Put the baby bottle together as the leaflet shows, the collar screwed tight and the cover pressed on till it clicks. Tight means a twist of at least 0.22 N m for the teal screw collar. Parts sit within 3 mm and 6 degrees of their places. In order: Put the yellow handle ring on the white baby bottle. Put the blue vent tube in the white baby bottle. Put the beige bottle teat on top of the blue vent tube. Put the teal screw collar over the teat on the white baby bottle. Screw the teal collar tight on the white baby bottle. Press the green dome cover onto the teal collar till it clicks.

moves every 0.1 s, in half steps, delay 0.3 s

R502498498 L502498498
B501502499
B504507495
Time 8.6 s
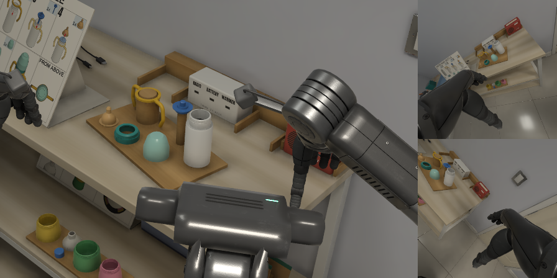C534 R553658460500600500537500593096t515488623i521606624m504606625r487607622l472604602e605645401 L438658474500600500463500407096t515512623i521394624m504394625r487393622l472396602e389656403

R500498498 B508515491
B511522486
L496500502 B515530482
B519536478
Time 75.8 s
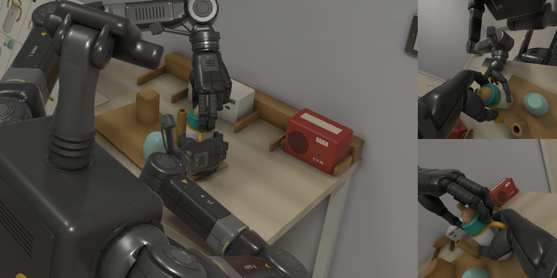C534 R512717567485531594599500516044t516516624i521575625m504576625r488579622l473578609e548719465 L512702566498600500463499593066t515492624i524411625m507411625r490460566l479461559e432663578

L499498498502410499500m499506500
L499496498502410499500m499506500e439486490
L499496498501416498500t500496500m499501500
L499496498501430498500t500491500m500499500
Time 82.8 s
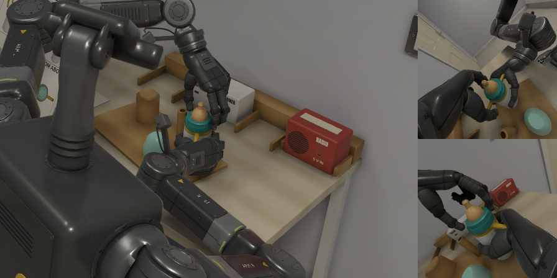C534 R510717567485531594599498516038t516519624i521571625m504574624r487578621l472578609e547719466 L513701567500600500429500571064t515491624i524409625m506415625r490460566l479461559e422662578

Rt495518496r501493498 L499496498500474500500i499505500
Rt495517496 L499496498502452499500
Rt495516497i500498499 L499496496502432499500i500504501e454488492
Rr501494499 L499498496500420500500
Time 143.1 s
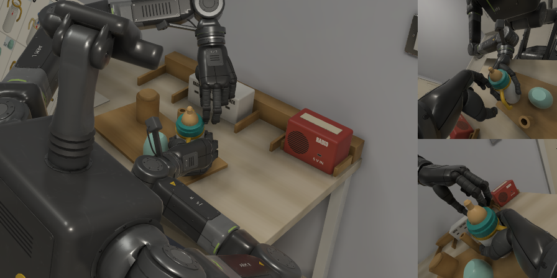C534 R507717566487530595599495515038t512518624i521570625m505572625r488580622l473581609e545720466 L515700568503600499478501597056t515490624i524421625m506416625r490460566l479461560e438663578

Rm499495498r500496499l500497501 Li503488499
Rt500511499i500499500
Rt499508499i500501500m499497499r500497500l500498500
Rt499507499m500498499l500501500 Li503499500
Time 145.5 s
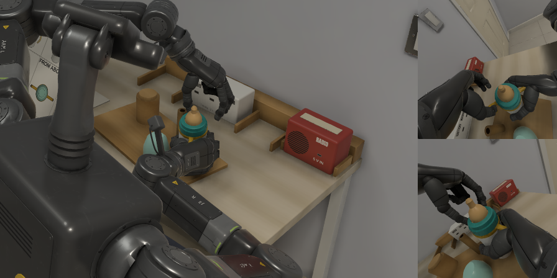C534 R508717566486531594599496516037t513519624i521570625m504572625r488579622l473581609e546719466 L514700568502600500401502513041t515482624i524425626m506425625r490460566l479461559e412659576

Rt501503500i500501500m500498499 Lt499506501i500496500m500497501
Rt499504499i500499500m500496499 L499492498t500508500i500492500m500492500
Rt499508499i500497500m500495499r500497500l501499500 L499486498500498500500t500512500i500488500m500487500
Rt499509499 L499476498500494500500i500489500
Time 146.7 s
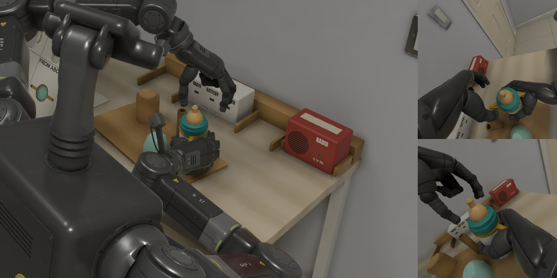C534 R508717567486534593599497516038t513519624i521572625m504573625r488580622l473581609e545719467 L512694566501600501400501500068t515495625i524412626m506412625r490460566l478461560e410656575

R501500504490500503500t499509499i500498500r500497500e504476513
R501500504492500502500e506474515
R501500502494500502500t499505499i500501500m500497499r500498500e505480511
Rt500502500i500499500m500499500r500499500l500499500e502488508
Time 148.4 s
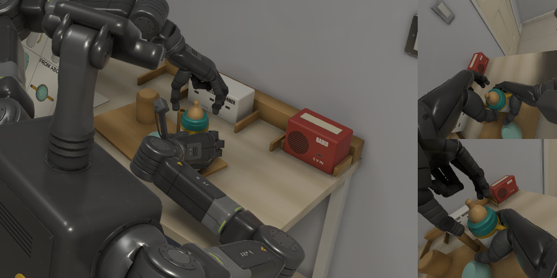C534 R508719569485546588599501516079t516495624i521589626m504589625r488591622l472592608e546713471 L509694563500600500400500493068t515495625i524412626m506412625r490460566l478461560e408656575

Rt500505500
Rt499505501
hold
Rt499503500
Rt499503500
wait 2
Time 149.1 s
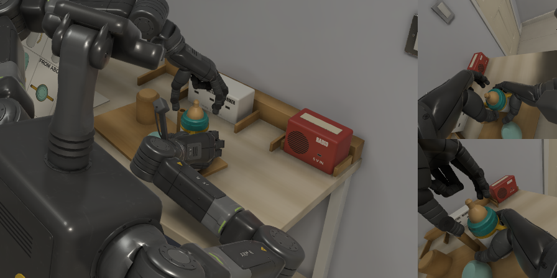C534 R508719569485546588599501516072t515503624i521589626m504589625r488590622l472592608e546713471 L509694563500600500400500493068t515495625i524412626m506412625r490460566l478461560e408656575

R501498496504500499500
R502498485513504501500
R503496474519508501500
R503496468523510502500
R504496470523510502500
R503496481517506501500t500499500
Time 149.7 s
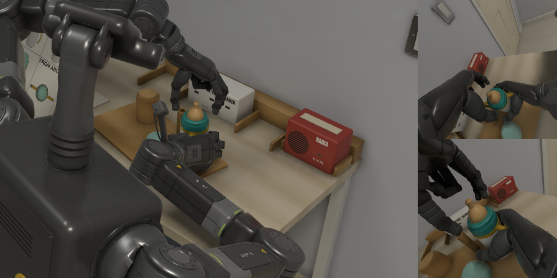C534 R508718567487540591599501514071t515503624i521589626m504589625r488590622l472592608e546715469 L509695563500600500400500493068t515495625i524412626m506412625r490460566l478461560e408656575

hold
hold
hold
hold
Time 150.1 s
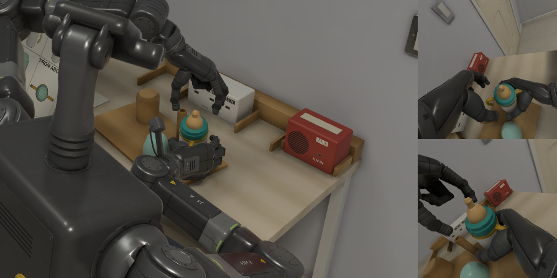C534 R509717563491530595600500509071t515503624i521589626m504589625r488590622l472592608e546718467 L509694563500600500400500493068t515495625i524412626m506412625r490460566l478461560e408656575

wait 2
R500496500
R501494504
R500492508t501500500e497490511
R501492510e497488511
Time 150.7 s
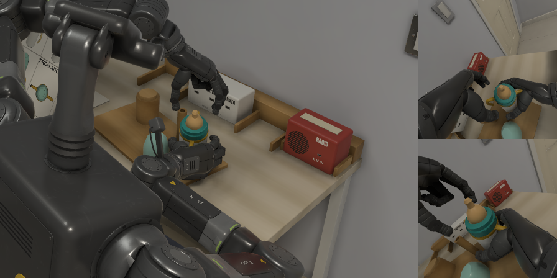C534 R509717563491530595600500509072t515503624i521589626m504589625r488590622l472592608e546718467 L509694563500600500400500493068t515495625i524412626m506412625r490460566l478461560e408656575

R499492513
R502490514
R502492514
R501492512t500501500
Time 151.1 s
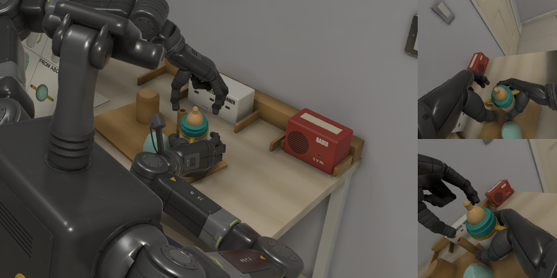C534 R509716566491530595600500509072t515503625i521589626m504589625r488590622l472592608e546716468 L509694564500600500400500493068t515495625i524412626m506412625r490460566l478461560e408656575

R499494511
R500494506t499497500i500504500m500504500r500504500l500503499
R499496504t499495500i500506500m500506500r500506500l500505498
R501496502
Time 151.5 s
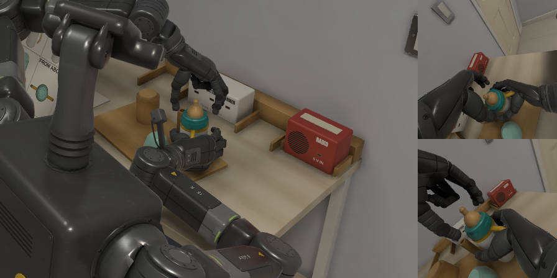C534 R509715569491530595600500509071t516503624i521589626m504589625r488590622l472592608e545716470 L509695564500600500400500493068t515495625i524412626m506412625r490460566l478461560e408656575

Rt500498500
hold
hold
hold
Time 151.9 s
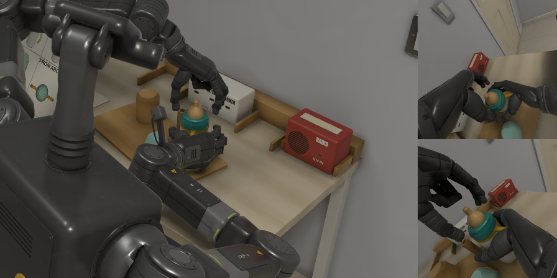C534 R509715570491530595600500510082t515498624i521595626m504595625r488596622l472596606e544715470 L509695563500600500400500493068t515495625i524412626m506412625r490460566l478461560e408656575

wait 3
R500502485
R499508473500502500500
R499510467
R498508470500500500500e509506489
R498504480
hold
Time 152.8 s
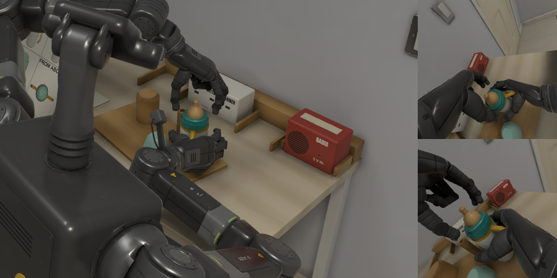C534 R509717566492530595600500509082t515498624i521595626m504595625r488596622l472596606e545717468 L509695563500600500400500493068t515495625i524412626m506412625r490460566l478461560e408656575

hold
R499498498
hold
hold
Rt500505500i500496500m500495500r500495500l500495502
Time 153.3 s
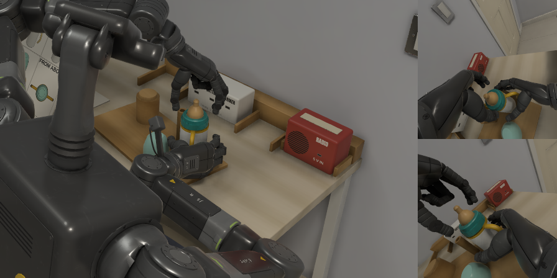C534 R509717564491530595600500509082t515498624i521595626m504595625r488596622l472596606e546717468 L509694563500600500400500493068t515495625i524412626m506412625r490460566l478461560e408656575

R499496498t500511500i500490500m500489500r500490500l500490503
Rt500511500i500489500m500488500r500489500l500490502
Rt500511500i500490500m500488500r500489500l500490501
R499498498t500510500i500489500m500488500r500488500l500488500
Rt500510500i500489500m500497500r500489500l500495500
Rt500505499i500499499m500499499r500499500
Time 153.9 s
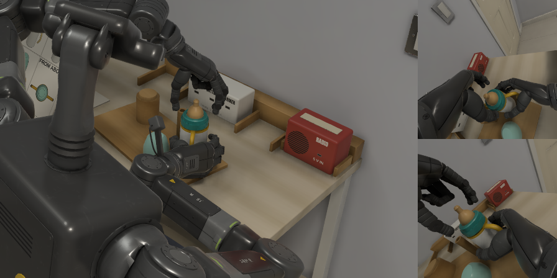C534 R509717564491530595600500509058t515510625i521584626m504582626r488584622l473584609e546717468 L509695563500600500400500493068t515495625i524412626m506412625r490460566l478461560e408656575

Rt501520497i499496499m500497498r500498499
Rt502533493i499489498m500492498r500496499
Rt502533493i499485498m500490498
Rt501534492i500481497m501486498l500498500
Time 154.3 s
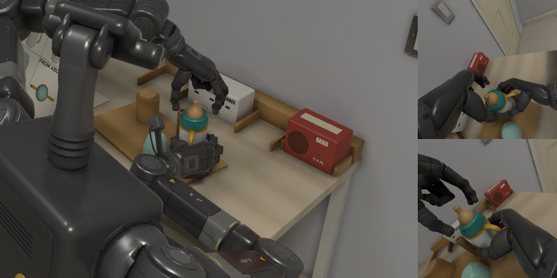C534 R509717564491530595600500509053t516512624i521579625m504581625r487580622l473579609e546717468 L509694563500600500400500493068t515495625i524412626m506412625r490460566l478461560e408656575

Rl500496500
Rt500534491l500496500
Rt500535491m500487497
hold
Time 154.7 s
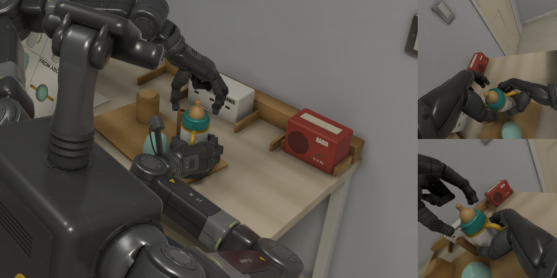C534 R509717564491530595600500509050t516514624i521578625m504580626r487579622l473577609e546717468 L509695563500600500400500493068t515495625i524412626m506412625r490460566l478461560e408656575

hold
L502514499502496501500
L504530499503494503500t500498500i500502500m500503500e504498501
L504536499503492503500t500492500i500508500m500508500
L501528498503492503500t500489500i500511500m500512500
L499518498t500489500i500511500m500512500
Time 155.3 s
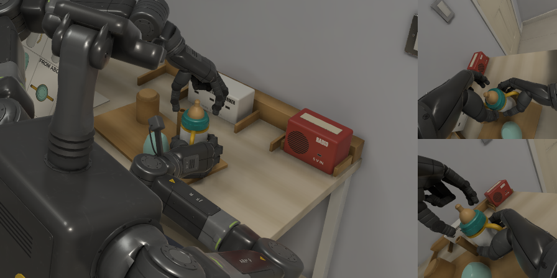C534 R509717564491530595600500509050t516514624i521578625m504580626r487579622l473575609e546717468 L509697564499600501400499491067t515494625i523412626m506413625r490460566l478461560e409656575

Lt501498500i500499500m500499500
Lt502485498i499504499m500503498r500500498l500500498
L499502498500502500500t503471495i499510498m500510497r500500497l501500497
L501500498500508500500t503466492i499515497m500515496r500500497
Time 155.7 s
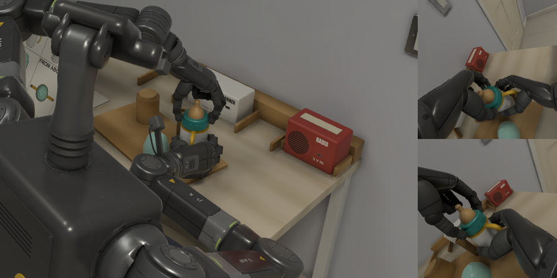C534 R509717564491530595600500509050t516514624i521578625m504580626r487580622l473575609e546717468 L509701564498600502401498487054t514490625i524420626m506421625r490460566l478461560e410656575

L501500498500514500500i499515498r500500497l501499497
L501500498500520500500t503465491i499519497m500518496r500500497
Rt499535491r501495499 L501500498500522500500m500517496r500500497l500500498
L499500496498522501500r500500497l500500498
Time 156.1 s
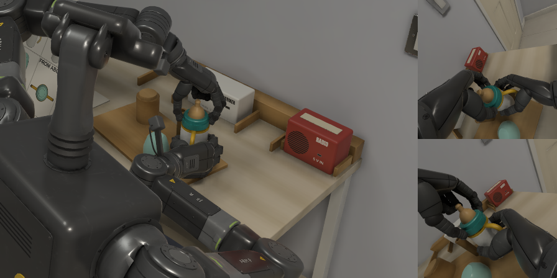C534 R509717564492530595600500509050t516514624i521578625m504580626r487579622l473575609e546717467 L509701564498600502400498492051t516487624i524420625m506421624r490460563l479461556e410657575

L499500496498520501500t499464491l500500498
L499500496499514498500t497464491r500499497l500499498
hold
L499500496500504500500t495464491l500499498
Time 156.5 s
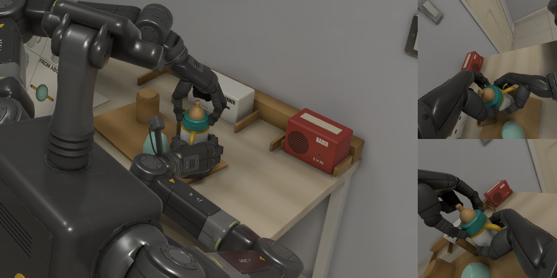C534 R509717564492530595600500508050t516514625i521578625m504580625r488580621l473575609e546717468 L509701564498600502400498505051t520487624i524420625m506422625r490460559l479460553e410658576

R499498498500498500500 Lt494464491r499499499
Rt498535491
hold
Lt493464490m501515496r500499499l500499500
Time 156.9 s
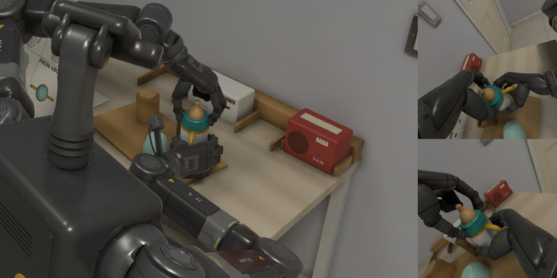C534 R509717564493531595600499508050t516514625i521578625m504580625r488580621l473575609e546717468 L510701564498600502400498507051t520487624i524420625m505423625r490459557l478459551e410658576

hold
hold
L501500496500492500500t495481497i500509499m500508498
L499500496500482500500t501500500i500501500m499500500l500501500
L499500496500484500500t501501500i500499500m500499500r500501500
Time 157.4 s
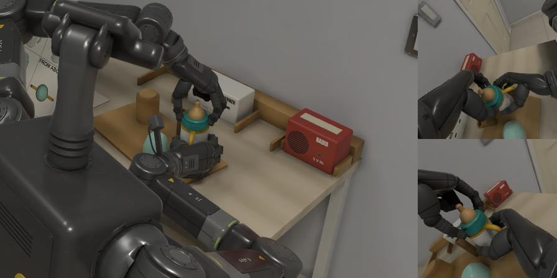C534 R509717564493531595600499508050t516514625i521578625m504580625r488580621l473575609e546717468 L510701564498600502400498507051t519487624i524420625m506422625r490458556l478458551e410658576

Lt501501500i500498500m500498500
Lt501500500i500497500m500498500
Lt501501500i500497500m500497500
Lt499505500i500494500m500494500r500501502l500500502
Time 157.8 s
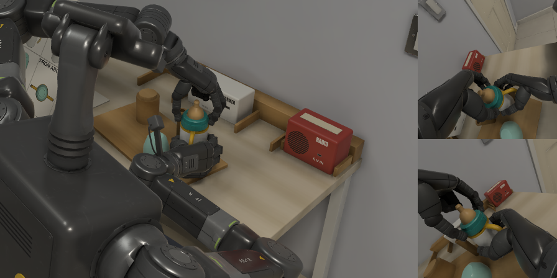C534 R509717564492531595600500509050t515514624i522578625m504580625r488580621l473575609e546717468 L509702564498600501400498497056t518491624i524419625m506421625r490459556l478459551e409658575

Lt497505500i500496500r500501506l501501503
Lt497502500i500498500m501496501r500501505l501501506
Lt498499500l501501505
Lt499498500r500500502
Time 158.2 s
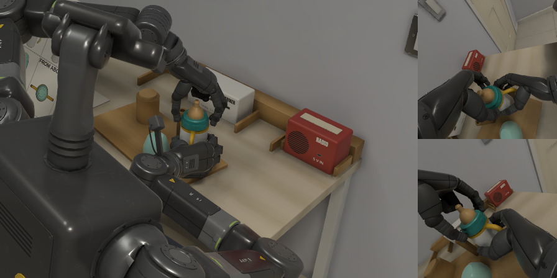C534 R509717564492531595600500509050t515514624i521578625m504580625r488580621l473575609e546717468 L509702564498600501400498498065t518494624i524413625m505415625r490460559l478459553e409658575

L501486496t499501500i500497500m500497500r500500502l500500502
L501464496r500500502
R499498496 L498432499502494499500i500498500r500500502l500500501e502472493
L492402500500488500500r500500502e495464491
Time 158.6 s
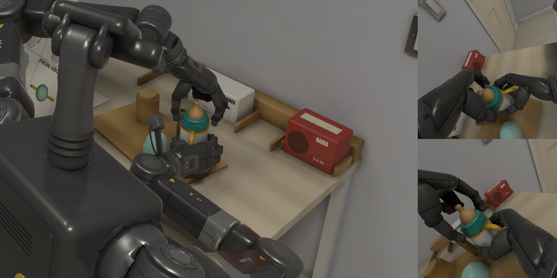C534 R509717564492531595600500509050t515514624i522578625m504580625r488580621l473575609e546717468 L509701564498600501400498498066t516494624i524413625m506413626r490460563l478460558e409658575

L469402507500480500500r500500502e475470486
L436428516499476498500l501501501
L413484523499474498500
L411540525499476498500
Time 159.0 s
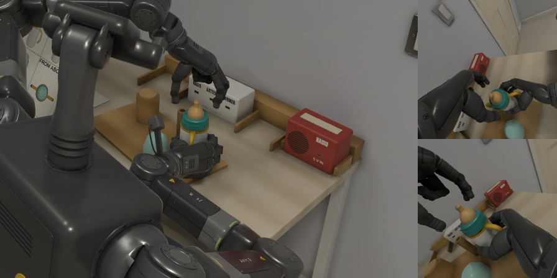C534 R509717564492531595600500509050t515514624i522578625m504580625r488580621l473575609e546717468 L507686565498600501400499490070t515495624i524411625m506411625r490460565l478460559e408652574

L431586520500478500500
L454612513500478500500
L476612505500482500500
L489600499500486500500
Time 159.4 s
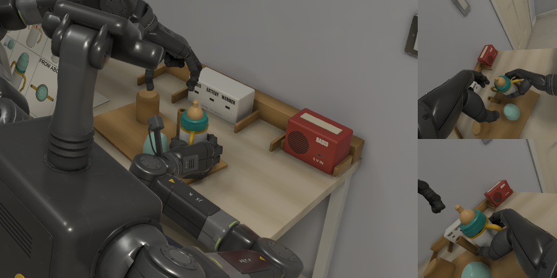C534 R509717564492531595600500509050t514514624i522578625m504580625r488580621l473575609e546717468 L491691570500600501403500474070t515495624i524411625m506411625r490460566l479461560e392660570

L497576497500492500500
L499550496
L499528498
hold
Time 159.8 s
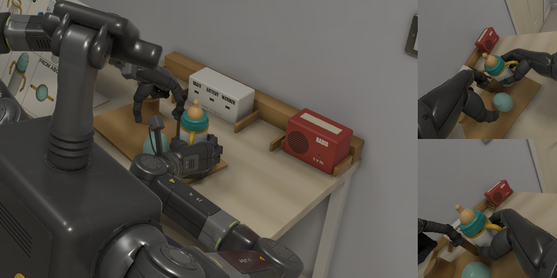C534 R509717564492531595600500509050t515514624i522578625m504580625r488580621l473575609e546717468 L488710571500600500406500465070t515495624i524411625m506411625r490460566l479461560e388668568

hold
hold
hold
hold
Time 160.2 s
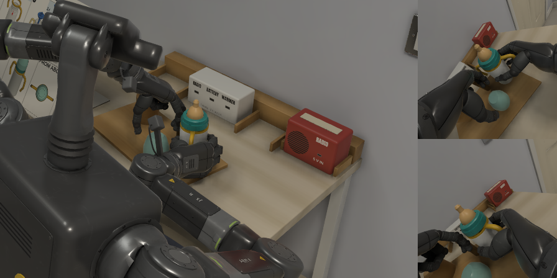C534 R509717564492531595600500509050t514514624i522578625m504580625r488580621l473575609e546717468 L488714571500600500407500464070t515495624i524411625m506411625r490460566l479461560e387668568

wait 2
L501516498
L502534499
L502548499e503502503
L502546499t500497500i500504500m500503500
L501540498t500492500i500509500m500508500
L499534498t500488500i500513500m500512500
L499520498t500499500i500501500m500501500
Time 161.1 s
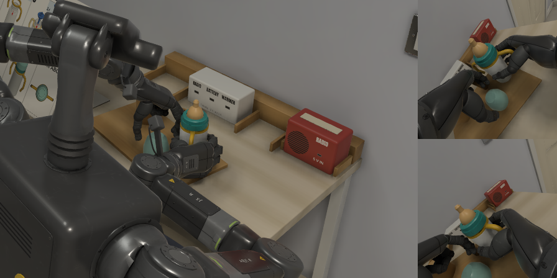C534 R509717564492531595600500509050t514514624i522578625m504580625r488580621l473575609e546717468 L489721571500600500407500464070t515495624i524411625m506411625r490460566l479461560e388669569

Lt500495500i500502500m500502499r500499499l500500499
Lt501486499i499506500m500504499r500500497l500500498
Lt501478497i499511499m500510498l501500497
Li499511499r500500497
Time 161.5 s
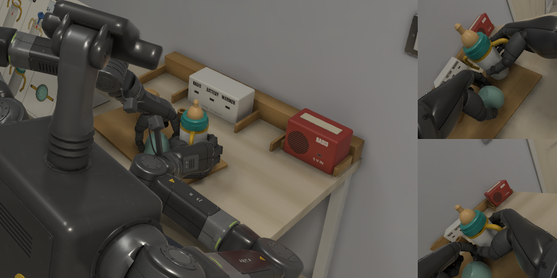C534 R509717564492531595600500509050t514514624i522578625m504580625r488580621l473575609e546717468 L489727571500600500407500464057t515490625i524418625m506418626r490460566l479461560e388670569

Rt501535491r501495500 Lt501478496i499514498m500511498r500500497l501499497
Lr500500497
Lr500500497l500500498
Lt502478496r500500497l500500498
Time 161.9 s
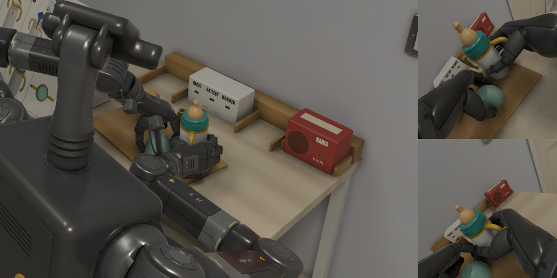C534 R509717564492531595600500509050t514514624i522578625m504580625r488580621l473575609e546717468 L489727571500600500407500464052t515486624i524419625m506420625r490460563l479461557e388670569

L501484498
L501460498r500499498l500499498
L501424498
L499392496
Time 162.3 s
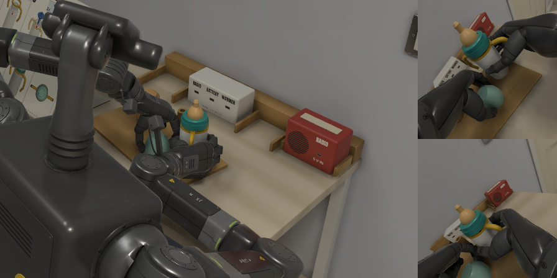C534 R509717564492531595600500509050t515514624i522578625m504580625r488580621l473575609e546717468 L489727571500600500407500464052t515487624i524419625m506420625r490460559l479460554e388670569

L501370496r499499499l500499499
L507360494e518460503
L520362490e536446511
L539368485502500501500t503478497r500499499l500499499e554436516
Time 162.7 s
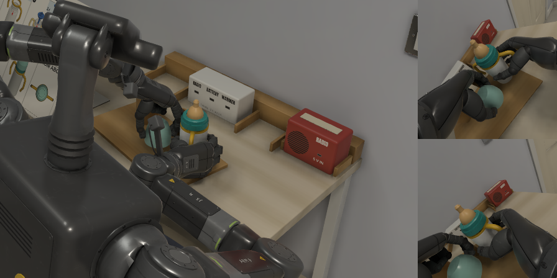C534 R509717564492531595600500509050t515514624i522578625m504580625r488580621l473575609e546717468 L489712571500600500407500464052t515487624i524419625m506420625r490459558l479460552e388667568

L566392475e578430519
L592424466e597428518
L590478466
L561536474
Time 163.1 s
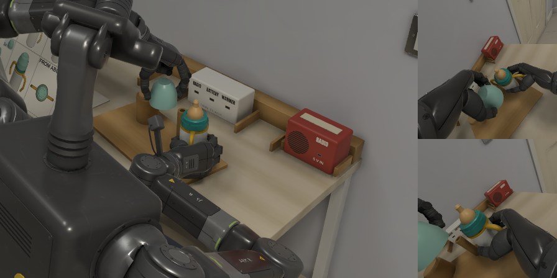C534 R509717564492531595600500509050t515514624i522578625m504580625r488580621l473575609e546718468 L494686569500600501407500464052t515487624i524419625m506421625r490458556l478458551e398655571

L530564487
L509554493
L501532498
L499514496
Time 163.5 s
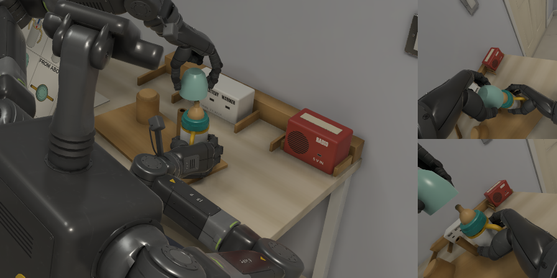C534 R509717564492531595600500509050t515514624i522578625m504580625r488580621l473575609e546717468 L509685564499600501407499464052t516487624i524420625m506421625r490458556l478458551e411650574

hold
hold
hold
hold
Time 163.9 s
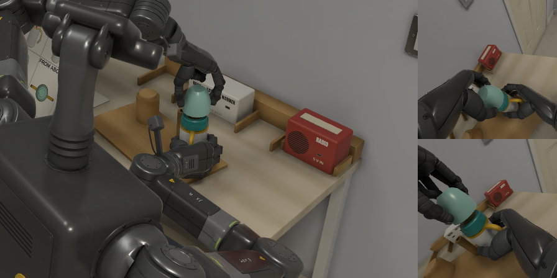C534 R509717564492531595600500509050t515514624i522578625m504580625r488580622l473575609e546717468 L509691564500600501407500464052t516487624i524420625m506421625r490458556l478458551e411652574

hold
Lt501477496m500509498r500499499
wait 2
L498504499502500499500
L495512497
Rt502535491i499483497m501486497r500495500 L495516497
L499514496501500502500
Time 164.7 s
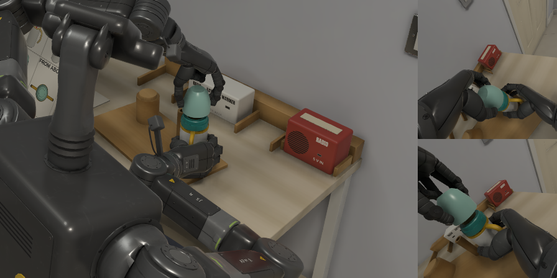C534 R509717564492531595600500509050t515514624i522578625m504580625r488580622l473575609e546717468 L509691564500600502407500464052t515487624i524420625m506421625r490457555l478458551e410652574

L501514496
L501512498
L499512498
L499516498
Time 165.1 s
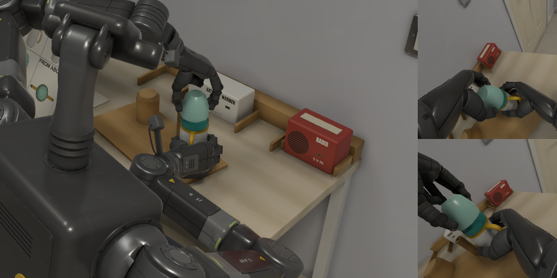C534 R509717564492531595600500509050t515514624i521578625m504580626r488580622l473575609e546717468 L508694564499600502407500464052t515487624i524420625m506421625r490457555l478458551e410653575

L499520496e500502500
L499522496e500502500
L499518496e500502500
L499520498
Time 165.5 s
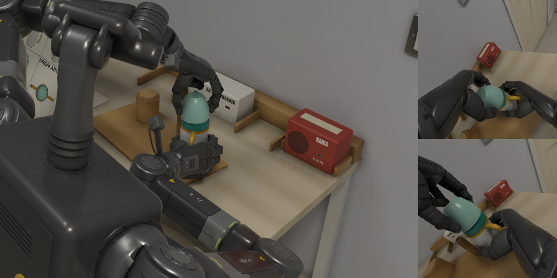C534 R509717564492531595600500509050t515514624i521578626m505580626r488580622l473575609e546717468 L509696564500600502407501464052t515487624i524420625m506421625r490457555l478458551e410654575

L498520499
hold
hold
Rt501527495i499487498m500490498r500496500 L499508498t501483498i499509499m500507499
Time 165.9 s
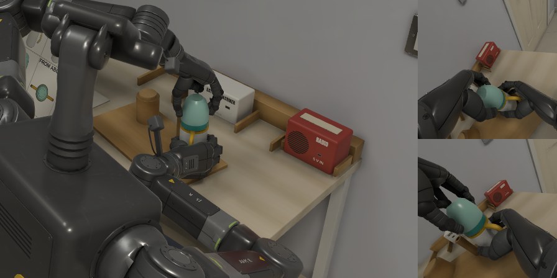C534 R509717564492531595600499509050t515514624i521578626m504580626r488580622l473575609e546717468 L509697564500600502407501464052t515488624i524420625m506421624r490457555l478458551e410654575

Rt500509499i500495499m500496499r500499500 L499498498t500494500i500503500m500502500
Rt500499500i500501500m500501500r500501500l500501500 Lt500501500i500499500m500499500
Rt500499500i500501500m500501500l500502500 Lt500501500i500499500m500499500
Rt500499500i500502500m500502500r500502500l500503500 L499500496t500501500i500498500m500498500
Rt500499500i500502500m500502500r500503500l500503500 L499492496t500502500i500498500m500498500
